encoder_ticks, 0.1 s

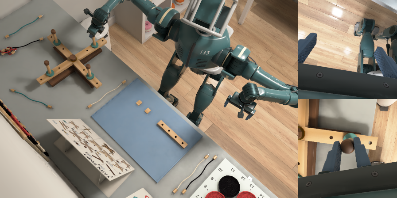R joints 99 110 -83 121 -107 105 -92, 265 -565 976, 6 -37 -93, -99 -14 -1, 25. L joints 126 91 -91 135 -64 114 -130, 248 343 1029, -1 0 -100, 0 -100 0, 110. Torso joints 325. Base. Camera 1019 303 2370, -38 -23 -89, -57 82 3
3176,3296,1104,3422,828,3238,999,25,3480,3083,1008,3589,1324,3346,572,110,325,0,0,2048

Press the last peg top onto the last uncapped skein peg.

3180,3283,1133,3410,843,3269,990,15,3481,3083,1009,3588,1325,3347,572,110,324,0,0,2048
